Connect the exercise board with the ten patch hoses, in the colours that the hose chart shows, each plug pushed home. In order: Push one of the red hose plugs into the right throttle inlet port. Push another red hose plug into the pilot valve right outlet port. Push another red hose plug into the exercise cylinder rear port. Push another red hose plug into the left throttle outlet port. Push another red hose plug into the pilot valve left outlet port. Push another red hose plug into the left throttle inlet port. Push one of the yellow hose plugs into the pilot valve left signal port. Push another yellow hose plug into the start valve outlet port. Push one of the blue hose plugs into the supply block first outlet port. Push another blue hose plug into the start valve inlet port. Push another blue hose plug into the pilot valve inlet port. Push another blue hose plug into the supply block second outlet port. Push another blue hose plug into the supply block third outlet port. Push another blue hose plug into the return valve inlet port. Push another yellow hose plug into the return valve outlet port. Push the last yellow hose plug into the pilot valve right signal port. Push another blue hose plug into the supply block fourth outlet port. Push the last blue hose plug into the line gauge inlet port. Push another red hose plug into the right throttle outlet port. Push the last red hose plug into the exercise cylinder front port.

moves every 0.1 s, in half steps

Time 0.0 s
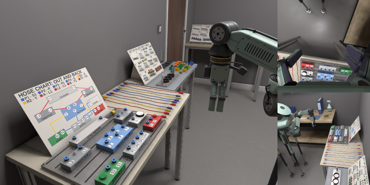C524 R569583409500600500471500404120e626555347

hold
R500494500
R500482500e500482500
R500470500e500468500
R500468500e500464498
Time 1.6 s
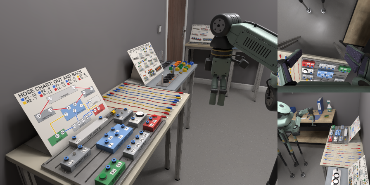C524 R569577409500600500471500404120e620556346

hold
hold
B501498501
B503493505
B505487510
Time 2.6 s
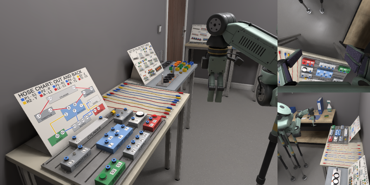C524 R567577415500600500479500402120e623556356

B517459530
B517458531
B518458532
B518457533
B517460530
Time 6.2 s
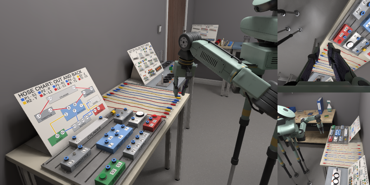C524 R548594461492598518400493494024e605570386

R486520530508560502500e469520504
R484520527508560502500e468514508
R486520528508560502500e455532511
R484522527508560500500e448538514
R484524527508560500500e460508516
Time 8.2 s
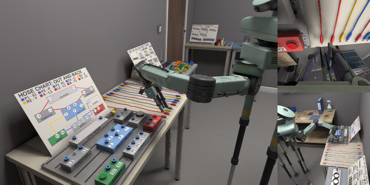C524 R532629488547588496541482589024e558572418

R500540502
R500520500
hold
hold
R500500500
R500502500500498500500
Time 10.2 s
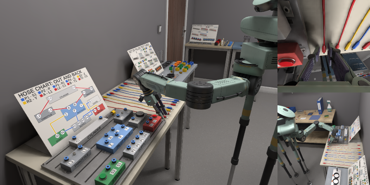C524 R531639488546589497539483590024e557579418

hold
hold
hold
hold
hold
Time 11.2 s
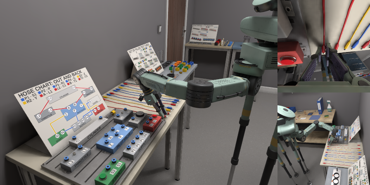C524 R531637487546589497539483590011e557577418

R503402495500490500500e516450493
R506378491500484500500e522438492
R506370491500480498500e526436493
R506364489500476498500e530434494
R506362489500474500500e534432494
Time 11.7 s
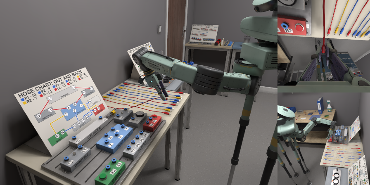C524 R532607486546589504526483595011e563561415

R506362489500470510500e547424489
R506372489500470529500e560436477
R496382487501468545500e561452471
R482396486500470551500e558458477
R460424486496470552500e538478483
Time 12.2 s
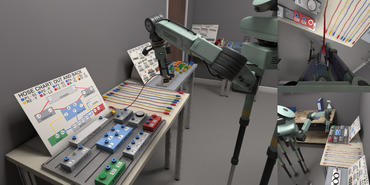C524 R532577483521597513505485599011e577546410

R439468490493472554500e523492486
R424508491491472555500e509514484
R424536493489474555500e504524480
R427554496487474555500e493536482
R429562498485474556500e488534487
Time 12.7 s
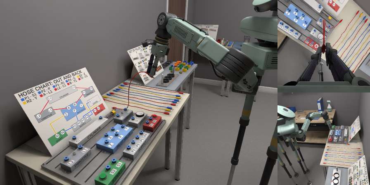C524 R514577480467595503484492598011e579549407

R431568498481476555500e476538497
R431572500479476553500e466536507
R431578500479476553500e461522521
R429586500477476553500
R431594500476478550500
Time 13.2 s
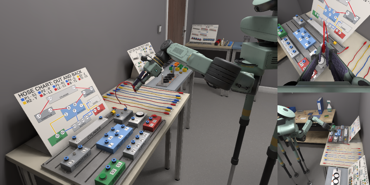C524 R495595480430567476465497594011e571555410

R433602499475478546500
R434602495478482536500
R439586490487490522500
R448562486
R458540484
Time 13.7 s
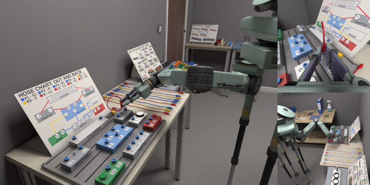C524 R479617478420543458453500588011e557565422

R472520486
hold
R498504498498500500500
hold
hold
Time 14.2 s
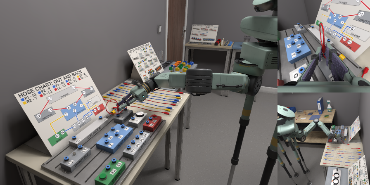C524 R476620476420543458454500589011e556566422

hold
R493498507
R485498511
R488506510
R497514504
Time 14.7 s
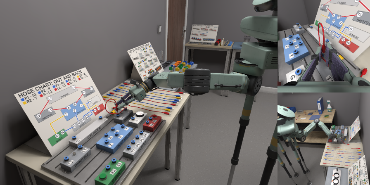C524 R474620478420543458453501589011e555567424

R500512500
R500506500
R505502495
R510502490
R511500486
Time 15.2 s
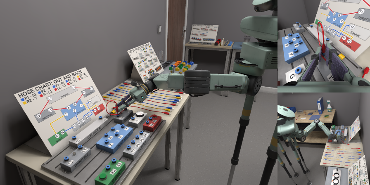C524 R475622477420543458454500589011e556568423

R511500488
R511500488e510490490
R513500486
R511500486
R508498489
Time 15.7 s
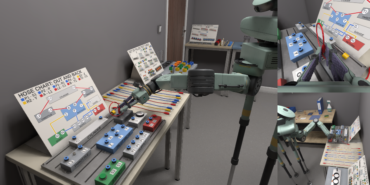C524 R477622474420543458454500589011e558566420

R503496496
R497492505
R490490510
R487488514
R489492514
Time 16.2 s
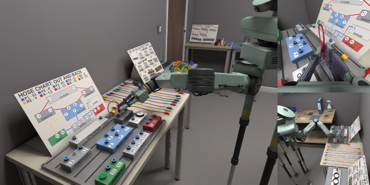C524 R477620474420543458454501589011e558565421

R491496513
R495500507
hold
hold
hold
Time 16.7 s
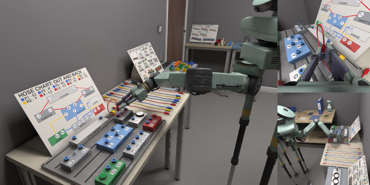C524 R475619476420543458454501589011e557566422

R500508502
R500516502
R496518499
R495516497
R496516497502500498500
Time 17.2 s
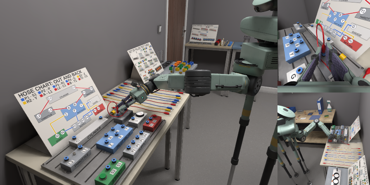C524 R475622476420543458454501589011e556568422

R500522498503500496500
R501526496501500494500
R501528496
R501526496
R501526496499500496500
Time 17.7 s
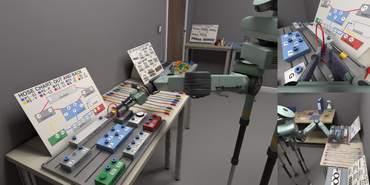C524 R475625476420543458454500589011e555570422

R499518496502500492500
R497516495505500487500
R498508498504498493500
R500502500499498504500
R500500500497500505500
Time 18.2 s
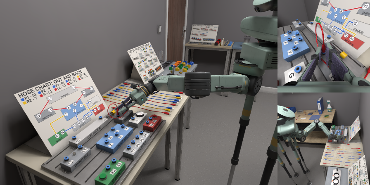C524 R475625476420544458453500589011e555569422

R500500500
hold
hold
R500500500500500502513
hold
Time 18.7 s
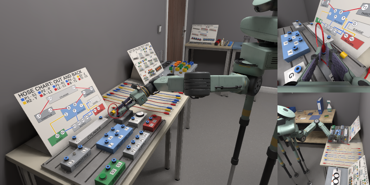C524 R475625476420542458454500589013e555569422

R500500500500500500500
hold
hold
hold
R507494504
R520480510e504480503
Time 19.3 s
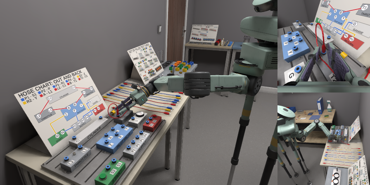C524 R475625476420542458454500589024e555569422

R529456516500498498500
R531426518503494496500
R522420523506482491500
R510436531511464484500
R498462540516452479500
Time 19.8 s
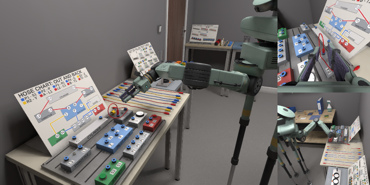C524 R481609482428549451443499582024e554562428

R493486546519448477500e453498601
R491498543521448478500e463486603
R491502543522448482500e474480599
R490508539524448484500e480488592
R489508536527448487500e484496580
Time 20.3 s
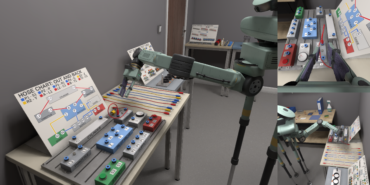C524 R479608493467570437412500547024e545560453

R487508532529448489500e486510569
R488512530530448492500e489510563
R488514528529450496500e491514553
R489512526529450500500e489520545
R489514524530448502500e492526529
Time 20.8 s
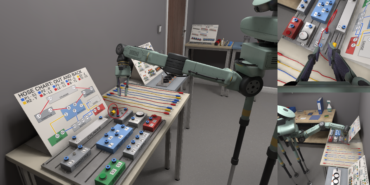C524 R476611501499587450400500502024e542563469

R489516522530450504500e493524517
R490520520529450506500e493524505
R492522519529450508500e494516489
R493524517528448512500
R493528517528448514500
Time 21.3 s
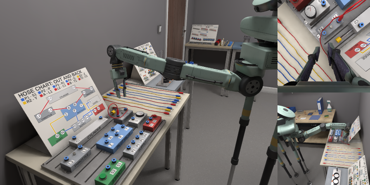C524 R474615506511596474408500462024e541568469

R495532513526450515500
R496536509523450517500
R497540505519456516500
R499546504514468513500
R500548502508480510500e506520458
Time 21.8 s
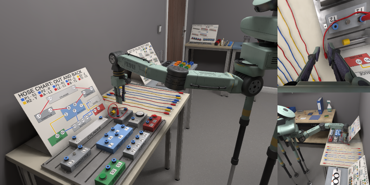C524 R473626508502600498433500425024e542575453

R500542500505492505500e503514476
R500534500
R500532500
R500530500
R500524500
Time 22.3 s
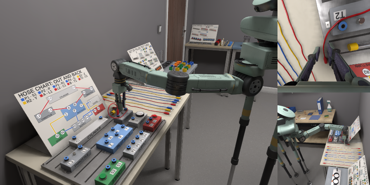C524 R473635508500600500436500423024e542579450

R500514500
hold
hold
R500504500500500498476
hold
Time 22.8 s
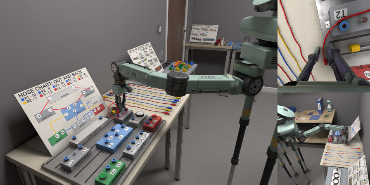C524 R473637508500600500436500423021e542580450

hold
R502504502500500500500
hold
hold
hold
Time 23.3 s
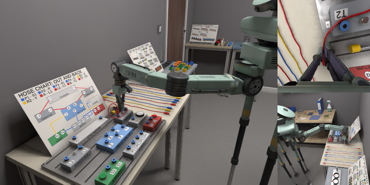C524 R473637508500600500436500423003e542580450

hold
hold
hold
hold
hold
R500482500500504500500
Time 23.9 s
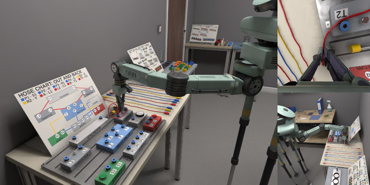C524 R473637508500600500436500423002e542580450

R498466502500512500500
R486460507500530500500
R477470512500548500500e495486534
R471484513500558500500e494488542
R471496513500558500500
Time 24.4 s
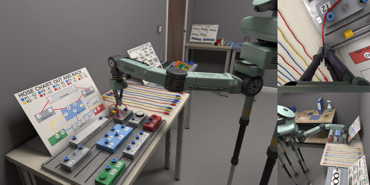C524 R469630510500600500416500445002e541577456

R474510507500558502500
R478522500500552502500
R488530489500534502500
R498528487
R504518491
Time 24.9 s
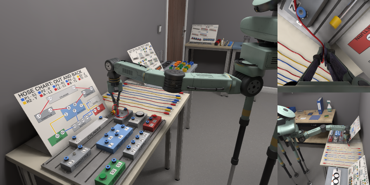C524 R465634510500600500402500478002e540580460

hold
hold
hold
hold
hold
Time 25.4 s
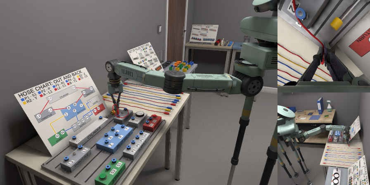C524 R465636509500600500402500478002e540581459

R500500500500500500522
hold
hold
hold
hold
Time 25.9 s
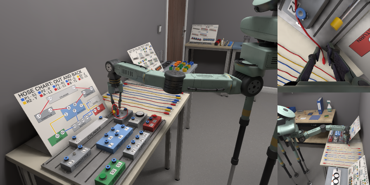C524 R465636510500600500402500478025e540581459

hold
R498492500
R500478500
R500458500
R500442500e502466511
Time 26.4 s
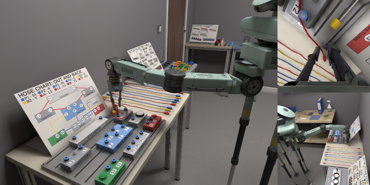C524 R465633509500600500402500478024e540579459

R500434500e504462513
R500436500e503466515
R500452500
R500476502
hold
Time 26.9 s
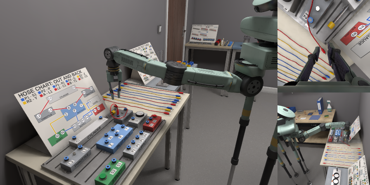C524 R465618509500600500402500478024e541572462

hold
hold
R500500508504494501500
R498500518506486501500
R499500526512476502500
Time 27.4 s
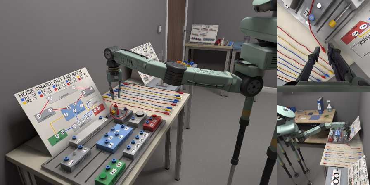C524 R465618511499600502404500474024e541572462

R498502532515466505500
R498506532519460508500
R497514534518456510500e506508460
R499524526518456512500
R500532520516460511500
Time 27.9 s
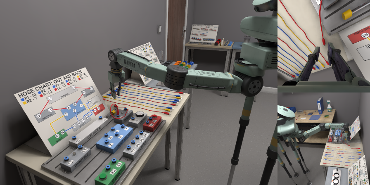C524 R464620519491599514416500445024e541574455

R500542510513468509500
R499546506509480506500
R500542502505490503500
R500530500
R500514498500500500500
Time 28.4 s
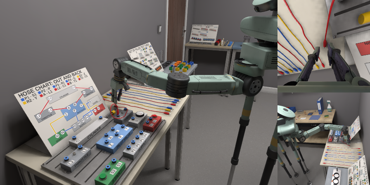C524 R464631521481596519429500429024e542581448

R500506500
hold
hold
R496506499498500498494
R492514498496500497500
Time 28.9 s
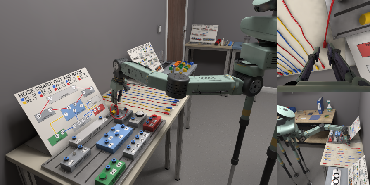C524 R464632521482597519429500429023e542581449

R492526500
R498530502
R500526500
R500516498e498502500
R500508500e500494500
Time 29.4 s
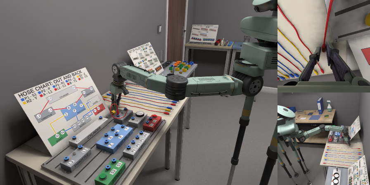C524 R463638521483597517429500429018e541584450

R500502500e500494500
hold
hold
R500500500500500500482
hold
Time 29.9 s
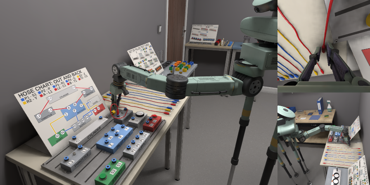C524 R463638521482597517429500429017e541583450

hold
hold
hold
hold
hold
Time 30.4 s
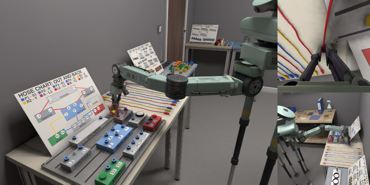C524 R463638521483597517429500429011e541583450

hold
R500496500
R500478500
R500456498498504498500
R502430490493516493500
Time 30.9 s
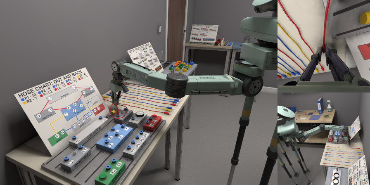C524 R463634521483597517428500430011e541581451

R502414480484532487500
R504414472476544485500
R504422470473550484500
R506430469470552486500
R509438467468552487500
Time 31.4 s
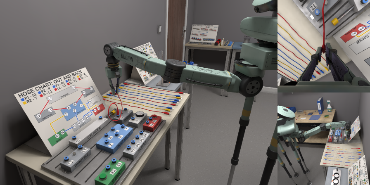C524 R464614514499600502408500461011e541570467

R509450463467550491500e506460560
R509456457467552493500
R512464451466552497500
R513470447465552499500
R513480445467550502500
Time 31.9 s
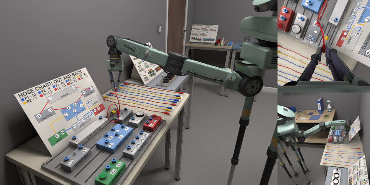C524 R467602501496595470401500512011e543562471

R515484444469550504500
R516492440470550508500e521464414
R516494438469552510500
R516498438471550513500
R517502436473552515500
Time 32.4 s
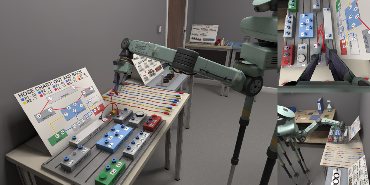C524 R471601486469582453416500555011e549554449

R516506432476552518500e545492389
R516508430478552520500e546518381
R514512429479550522500e554536374
R515516424481552525500e567552369
R514520419484552527500e590550367
